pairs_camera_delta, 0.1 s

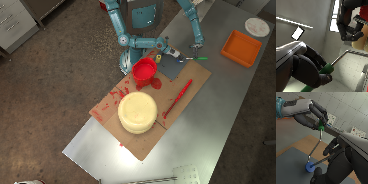R 334 -285 1290, 42 30 86, 74 45 -51, 22, tips 16 21 107, 16 73 108, 6 43 68. L 462 -274 1224, -10 99 -10, 46 14 88, 16, tips 16 -28 124, 22 -59 125, 5 -60 125. Base. Camera 1160, 4 -36 -93

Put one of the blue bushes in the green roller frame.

R: grip=+1 thumb thumb_x=+0 thumb_y=+0 thumb_z=+0 index index_x=+0 index_y=+1 index_z=+0 middle middle_x=+0 middle_y=+1 middle_z=+5 | L: position x=+0 y=+0 z=+0 rotation rx=+0.0 ry=+0.1 rz=+0.0 grip=-15 thumb thumb_x=+1 thumb_y=-21 thumb_z=-7 index index_x=-1 index_y=+13 index_z=-6 middle middle_x=+0 middle_y=+7 middle_z=-3 | base forward=+0 left=+0 turn_left=+0.0
